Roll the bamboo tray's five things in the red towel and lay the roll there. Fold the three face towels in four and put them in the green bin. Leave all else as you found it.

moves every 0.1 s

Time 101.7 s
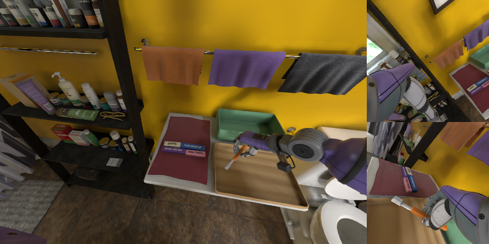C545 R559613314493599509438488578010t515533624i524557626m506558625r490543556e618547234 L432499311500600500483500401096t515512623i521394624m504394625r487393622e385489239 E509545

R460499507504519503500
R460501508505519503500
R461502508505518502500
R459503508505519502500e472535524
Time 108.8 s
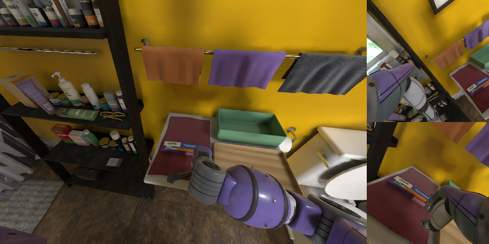C545 R513617304501600510516490598025t515527624i524566625m506567625r490541566e580588255 L432499314500600500484500401096t515512623i521394624m504394625r487393622e385490242 E509545

R509507479494500500500
R506509483495500501500
R505510487496500501500
R503510491497500500500
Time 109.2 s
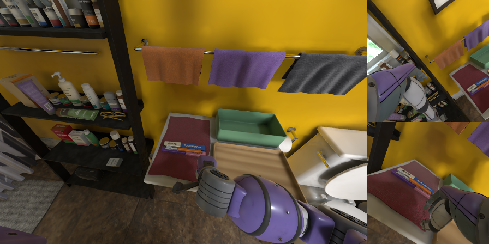C545 R516620296500600502516498599025t515527624i524566625m506567625r490541566e583589250 L432499314500600500484500401096t515512623i521394624m504394625r487393622e385490242 E509545

R501509494498500500500
R500507497
R501505498499500500500
hold
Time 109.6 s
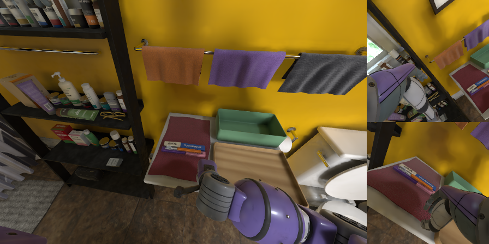C545 R516623294500600500516500599025t515527624i524566625m506567625r490541566e584590249 L432499314500600500484500401096t515512623i521394624m504394625r487393622e385490242 E509545

hold
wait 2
Li501500500r500508501
Li502500500m501500500r500538496
Lm502500500r502563471
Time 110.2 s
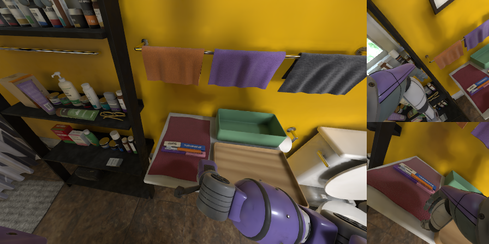C545 R516623294500600500516500599025t515527624i524566625m506567625r490541566e584590249 L432499314500600500484500401096t515512623i523395624m505394625r487420621e385490242 E509545

Li502500500r502553451
Lr503526455
Lr501504474
hold
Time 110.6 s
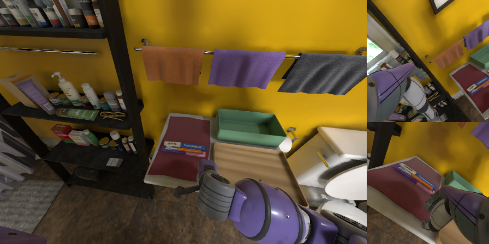C545 R516623294500600500516500599025t515527624i524566625m506567625r490541566e584590249 L432499314500600500484500401096t515512623i524395624m506394625r490460571e385490242 E509545

Lr500499495
L501503501t500495501i500509501m500506500
L501507502t500489501i500514501m500511500
L503515504t500489501i500513500m500512500
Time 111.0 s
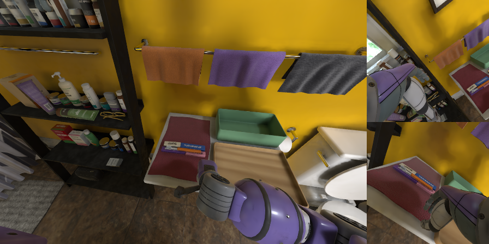C545 R517623290500600500517500599025t515527624i524566625m506567625r490541566e584589244 L433501312500600500483500401085t515504624i524406626m506402625r490459566e385490240 E509545

L504525506t500487500i500511500m500512500
L506535508t500488500i500512500m500512500
L508542510t500488500i500513500m500512500
L509548512t500487500i500512500m500512500
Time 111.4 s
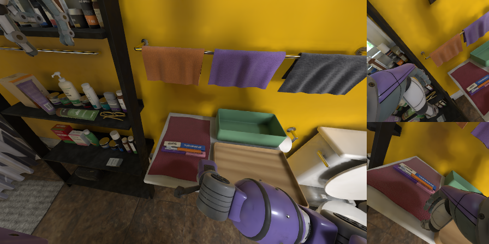C545 R517623290500600500517500599025t515527624i524566625m506567625r490541566e585589244 L436516315500600500483500401055t515490624i524422625m506417625r490459566e382495242 E509545

L509549512t500489500i500512500m500512500
L509549512t500490500i500507500m500512500
L509550511t500491500i500505500m500510500
L510550510t500492500i500503500m500505500
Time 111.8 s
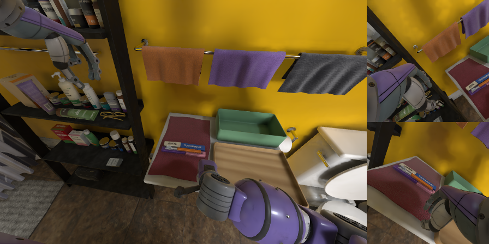C545 R516623294500600500516500599025t515527624i524566625m506567625r490541566e584590249 L439538324500600500484500401030t515477624i524431625m506431625r490459566e380503249 E509545

L510550508t500497500m501503500
L511551505
L512549501t500496499i499504499m500504499r500500499
L513549498t500498500i500501500m500501500r500501500
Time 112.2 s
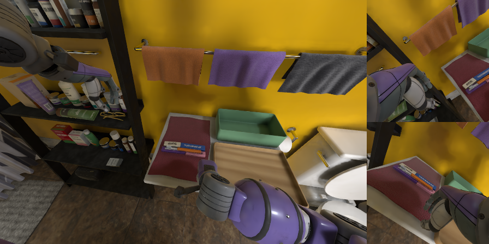C545 R516623294500600500516500599025t515527624i524566625m506567625r490541566e584590249 L444559325500600500484500401023t515473624i523435625m506435625r490459566e380506253 E509545

L513550496t500499500m500499500e503507515
L514551495r500500501e505506519
L514550496i500499500m500499500
L514549496
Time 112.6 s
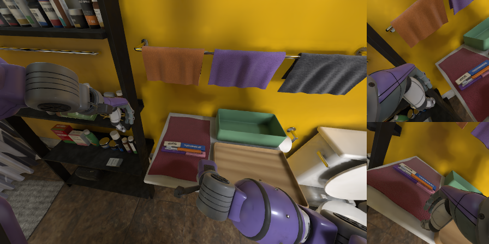C545 R517623290500600500517500599025t515527624i524566625m506567625r490541566e585589244 L450580320500600500483500401025t515473624i524434625m507433625r490460566e383507259 E509545

L514549495
L514547493
L514543491
L514537488
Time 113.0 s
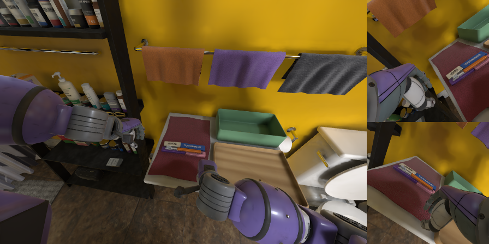C545 R516624294500600500516500599025t515527624i524566625m506567625r490541566e584590249 L455598321500600500484500401025t515473624i524433625m506433625r490460567e389511274 E509545

L515532484
L515528482
L515525480
L515524479
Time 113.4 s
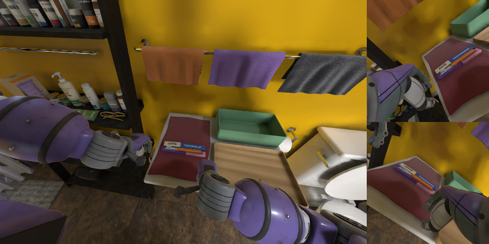C545 R517623290500600500517500599025t515527624i524566625m506567625r490541566e584589244 L463611308500600500483500401025t515473624i524433625m506433625r490460567e396518281 E509545

L513522480
L511520483
L509519485
L507516488
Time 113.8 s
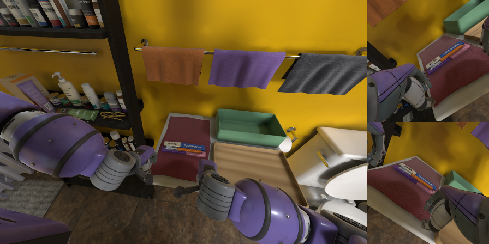C545 R517623290500600500517500599025t515527624i524566625m506567625r490541566e584589244 L467619301500600500483500401025t515473624i524433625m506433625r490460567e402526288 E509545

L504512492
L502509495
L500506497
L500503498
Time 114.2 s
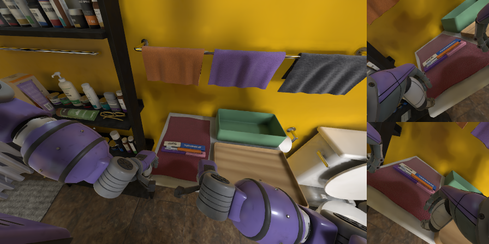C545 R517623290500600500517500599025t515527624i524566625m506567625r490541566e585589244 L468623299500600500483500401025t515473624i524433625m506433625r490460567e404530290 E509545

L500501499
hold
hold
Le498503498
Le490511492
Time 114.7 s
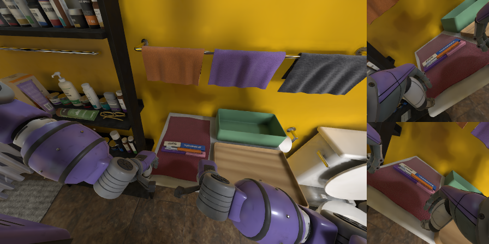C545 R517624294500600500516500599025t515527624i524566625m506567625r490541566e584590249 L467623303500600500484500401025t515473624i524433625m506433625r490460567e403532292 E509545

Re501498503 Le485517487
Le485518486
Le489515488
hold
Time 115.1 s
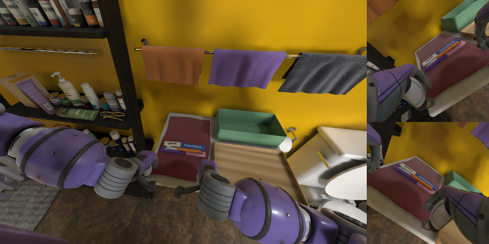C545 R517623294500600500516500599025t515527624i524566625m506567625r490541566e584589249 L467623303500600500484500401025t515473624i524433625m506433625r490460567e397538287 E509545

hold
hold
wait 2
L497499502
L491498505502499502500
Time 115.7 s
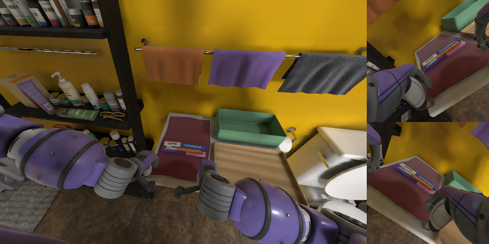C545 R516623294500600500516500599025t515527624i524566625m506567625r490541566e584589249 L467623303500600500484500401025t515473624i524433625m506433625r490460567e396539286 E509545

L484496508503498503500
L476493511504497504500e488490488
L469491513505496506500e485488485
L464489515506494507500e484486483
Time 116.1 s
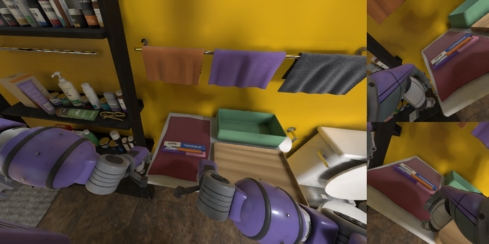C545 R516623294500600500516500599025t515527624i524566625m506567625r490541566e584589249 L457621308494600506488505401025t515473624i524433625m506433625r490460567e392535282 E509545

L458487515507493507500e480486476
L454485513507492507500e479487471
L453485509506492507500e477491465
L454485506506491506500e478495462
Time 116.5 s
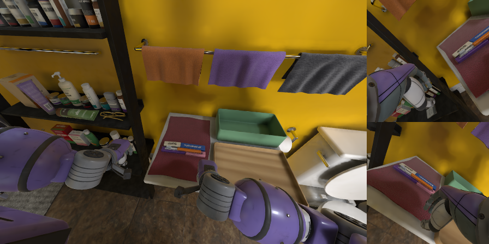C545 R516623294500600500516500599025t515527624i524566625m506567625r490541566e584589249 L441615313485598513496513401025t515473624i524433625m506433625r490460567e382530269 E509545

L458488502506490504500e480502460
L463491498506490502500e483511459
L470495495504490501500e486518458
L480501492502491499500e491524460
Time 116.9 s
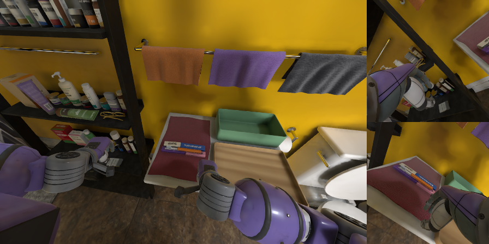C545 R516623294500600500516500599025t515527624i524566625m506567625r490541566e584589249 L423611313478596518509521403025t515473624i524433625m506433625r490460567e375534251 E509545

L487507489500493499500e495530464
L497513487497495498500e500536470
L508517487494497497500e505541478
L519519488492500496500e509545483
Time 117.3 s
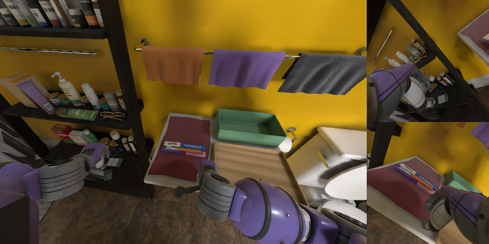C545 R517623290500600500517500599025t515527624i524566625m506567625r490541566e585589245 L421614305479597514518518403025t515473624i524433625m506433625r490460567e375548235 E509545

L529518491492503495500e514547490
L538516494493506494500
L544513496494508493500
L548509498495510493500
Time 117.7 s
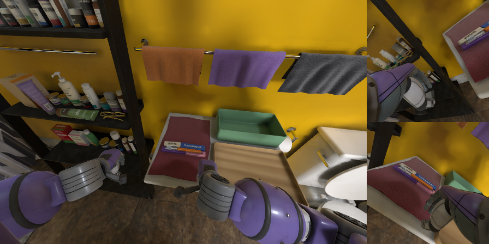C545 R517623290500600500517500599025t515527624i524566625m506567625r490541566e585589245 L434621301487599504514506401025t515473624i524433625m506433625r490460567e382567233 E509545

L548504500496512494500
L547501501497512494500e520526515
L544498501498512494500e518520516
L537497501499511496500e516516514
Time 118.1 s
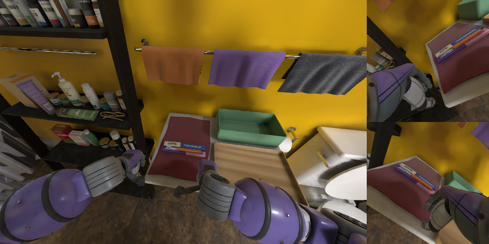C545 R516623294500600500516500599025t515527624i524566625m506567625r490541566e584589249 L456623304496600500496500400025t515473624i524433625m506433625r490460567e391580242 E509545

L531496500500509497500e514514511
L525496500500507497500e512510509
L516497500500505498500e507506506
L508498500500503499500
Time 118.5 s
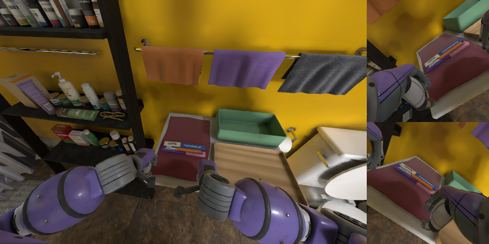C545 R517623290500600500517500599025t515527624i524566625m506567625r490541566e585589245 L467621301499600500484500401025t515473624i524433625m506433625r490460567e396584243 E509545

hold
hold
hold
R500501500 L500502500
R500502501 L500503500
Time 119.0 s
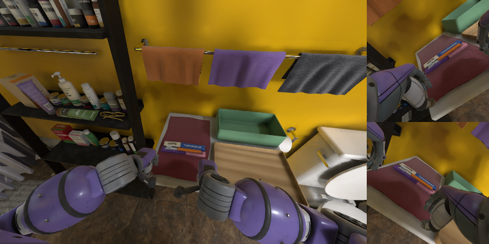C545 R516623294500600500516500599025t515527624i524566625m506567625r490541566e584589249 L467622304500600500484500401025t515473624i524433625m506433625r490460567e396585246 E509545

R500503502 L500505500
R500504502 L500507500
R500506503 L500509500
R501507503 L500509500
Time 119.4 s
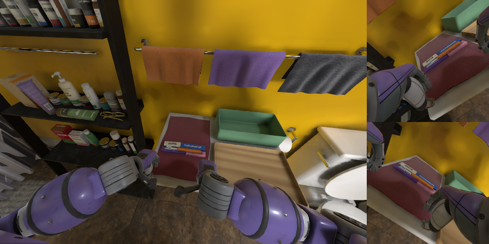C545 R516625295500600500516500599025t515527624i524566625m506567625r490541566e584590249 L467624304500600500484500401025t515473624i524433625m506433625r490460567e396586245 E509545

R501507503 L500510500
R500507502 L500509500
R500506502 L500507500
R500505501 L500506500
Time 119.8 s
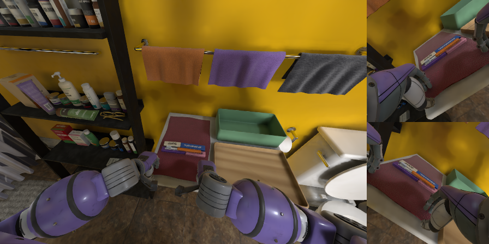C545 R517628296500600500516500599025t515527624i524566625m506567625r490541566e584590248 L467628304500600500484500401025t515473624i524433625m506433625r490460567e397586244 E509545

R500504500 L500505500
R500503500 L500504500
R500502500
R500502500 L500501500
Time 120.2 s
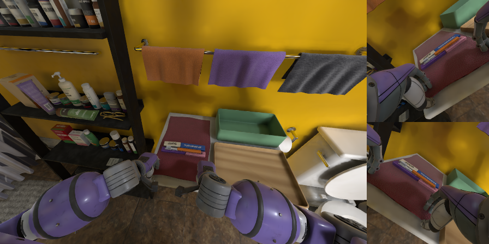C545 R517629292500600500517500599025t515527624i524566625m506567625r490541566e585590243 L468629301500600500483500401025t515473624i524433625m506433625r490460567e397586240 E509545

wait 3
L500501500
R500501500
L500502500
R500502500
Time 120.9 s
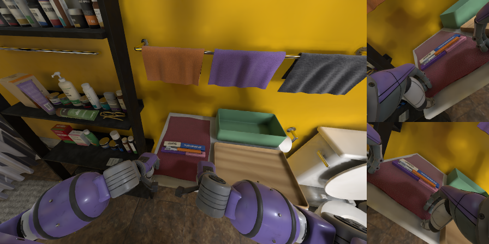C545 R517629292500600500517500599025t515527624i524566625m506567625r490541566e585590243 L468629301500600500483500401025t515473624i524433625m506433625r490460567e397586240 E509545

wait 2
Ri499501501
hold
Lm499500501
R500501499 Li500499501
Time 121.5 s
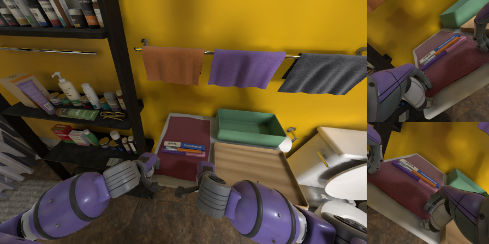C545 R517629292500600500517500599025t515527624i523566626m506567625r490541566e585590243 L468629301500600500483500401024t515473624i524434625m506433625r490460567e397586240 E509545

R500501498i500501500m500501501 L499502498
R500501496 L499502496m500499501
R500501494 L499502494
R499502493 L498502492
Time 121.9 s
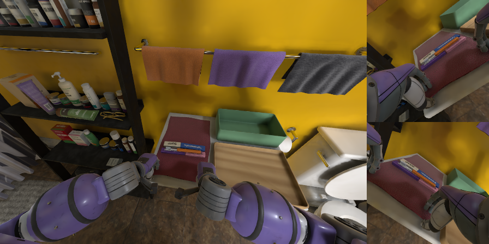C545 R516630295500600500516500599026t515527624i523568626m506568626r490541566e584591247 L467630304500600501484501401026t515473624i524432626m506432626r490460567e397587243 E509545

R499502492500500500500m500499500 L498502491500500500500
R498502491502500500500i501499500 L498503492502500500500i500501499m500501499
R499502491504500499500i501498499m501498499 L499503492504500500500
R499503492506500499500 L499503491506500499500
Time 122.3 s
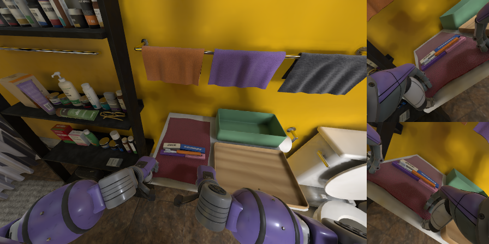C545 R516630292501600504516496599026t515527624i524568626m507568626r490541566e584592245 L467630301500600504484504401025t515473624i524432625m506432625r490460567e395586239 E509545

R499503492508500499500e501502494 L499503492508500498500i500501500m500501500
R498503492510500498500i499498500m500498500 L498503492509500498500i500502500
R498503493510500498500 L499504493509500499500
R499503494510500498500m499499500 L499504494510500499500
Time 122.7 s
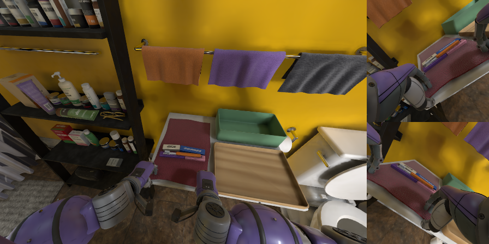C545 R516631290503598517516483597025t515527624i524567625m507567625r490541566e585593242 L466630298503599517484517403025t515473624i524433626m506432625r490460567e393584232 E509545

R500503494510500498500m499499500 L499504494510500498500m500502499e497496484
R499503495510500498500 L499504494510500498500
R499503495510500499500 L499504495510500499500
R499503495510499499500 L499504495510500499500
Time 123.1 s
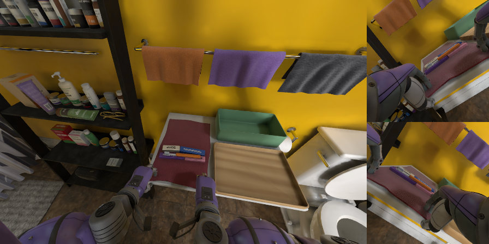C545 R515631288505595530516470594025t515527624i524566625m506567626r490541566e584595238 L466631297505595530485530406025t515473624i524433626m506433625r490460567e392583225 E509545

R500503494510499498500 L499503494510500498500m500502500
R499504494510500498500 L499503495510500498500
R499504495510500498500i500499500e497503496 L499504495510500498500i500501499
R499503495510500499500i500500501e497502497 L499504495510500499500
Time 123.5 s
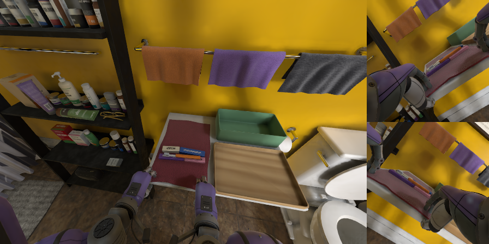C545 R516632283508589545514454588025t515527624i524566625m506567626r490541566e584595231 L467631292508589545485545412025t515473624i524434625m506433625r490460567e393582214 E509545

R499503495510500499500i500499500e497503496 L499504495510500498500
R499503495510500498500i500499500m500498499 L499504495510500498500
R499503496510500498500i500499499 L499504495510499498500
R500503496510500499500 L499503496510499499500
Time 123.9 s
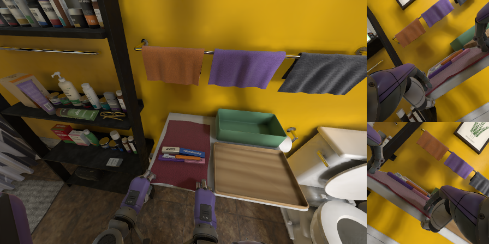C545 R515633285509582556513443581025t515527624i524567626m506567626r490541566e582597233 L466633294509582556487557419025t515473624i524434625m506433625r490460567e396584211 E509545

R500503496509500499500 L499503496509500499500
R499502497507500499500 L500503496507500499500i500501500
R499502498504500499500 L500502497505500499500i500501501
hold
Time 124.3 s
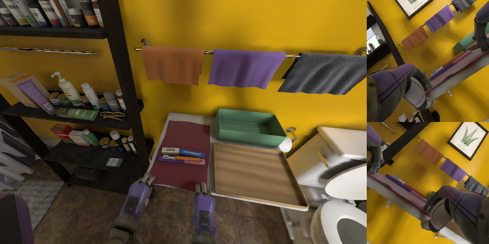C545 R515634285510575566512433574025t515527624i524567625m506567625r490541566e581599232 L466633293510575566488567426025t515473624i524433625m506433625r490460567e397584208 E509545

hold
R500500500500500500500
hold
Rt500502500i500497500m500496500 Lt500498500i500505499m500504499
Rt500504500i500495500m500495500 Lt500495500i500507500m500506500
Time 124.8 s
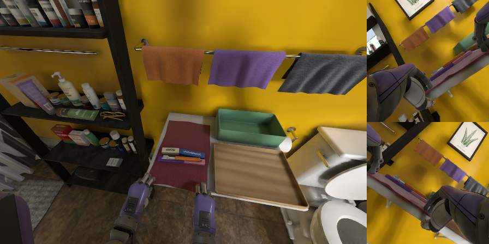C545 R515634284510574566512433573024t515528624i524566626m506566626r490541566e581599232 L465633293511574566488567427023t515472624i524435626m506434625r490460567e397584208 E509545

R500499501t500504500i500495500m500494500 L500499501
R501499501t500504500i500494500m500494499 L500499501t500496500i500507499m500506499
R501498501t500504500i500494499m500493499 L500499501t500496500i500501499m500507499
R500498502t500504500i500493499m500493499 L500499502t500496500m500507499
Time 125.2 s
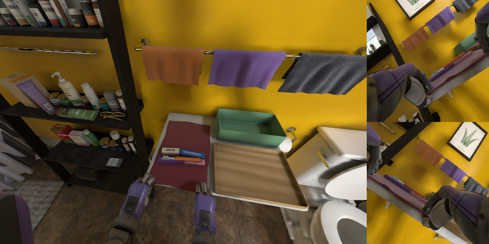C545 R515633285510574566512433573013t515533624i524561626m507561626r490541566e581598232 L466632293511574566488567427013t515467624i524438626m507439626r490460567e397584208 E509545

R500498502t500504500i499493499m500493499 L500499502t500496500
Rt500504500m500493499 L500498501t500496500m500507499
R500499501t500504500i499494500m500494499 L500499501t500496500m500507499
Rt499504500m499493499 Lt500496500m499507499
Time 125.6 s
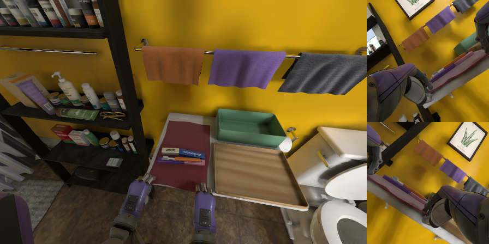C545 R515632286510574566512433573005t515536625i524556626m507557626r490541566e581598232 L466632294511574566488567427007t515463625i524438625m507443627r490460567e397584209 E509545

Rt500505500i500494500m499493499 Lt499500500i499501500m499503499
Rt500501500i500492499m499497499 Lt500494498i499504499m499506497r500500499
Ri500492498 Lt501492497i499505499m500507497r500500497
Rt500510497i498494498m500493497
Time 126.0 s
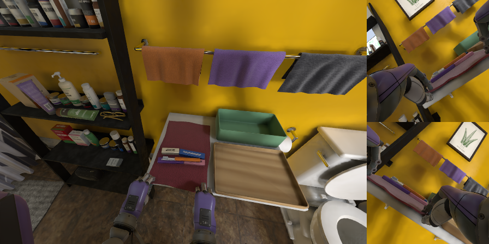C545 R516631282511574566512433573004t516535626i525552626m506555626r490541566e582598228 L466631290511574566488567427003t515461624i523442625m507443626r490460565e397584206 E509545

Rt500513496i498494498m500492497r500500498 Lr500500497
Rr500500497 Lr500500497
R501502500 Lr500499498
Rr500500497 Lr500499498
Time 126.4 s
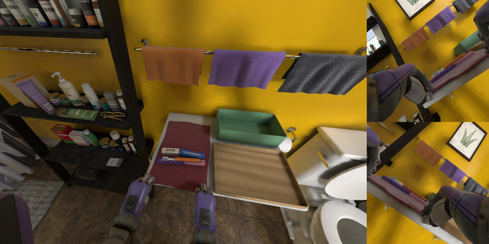C545 R516631282511574566512433573002t516536625i525552626m507554626r490541563e582598228 L466631290511574566488567427003t515461624i523442625m507443626r490459561e397584206 E509545

hold
L500500501
R500501500 L500499501
R500498501 L500497502m499506497
